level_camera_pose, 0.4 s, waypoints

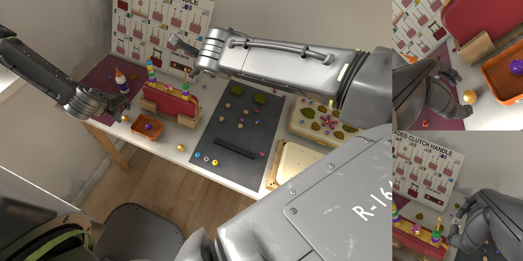R 13 388 410, -38 91 18, 42 0 91, 6, tips 15 25 90, 15 50 92, 5 38 53, -8 36 47, -18 35 43. L -236 603 411, 0 100 -1, -25 -1 -97, 45, tips 13 -11 104, 20 -68 105, 6 -68 105, -8 -34 55, -18 -33 50. Base. Camera 644, 4 87 50, 100 -4 0
R503597353462591518542500591006t500500500i500500500m500500500r500500500l500500500 L441651353500600499475499403045t500500500i500500500m500500500r500500500l500500500 B500500500

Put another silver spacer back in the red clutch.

R501596354462591518542500591002t500501499i501496498m500500501r500499500l501499501 Lm500500499
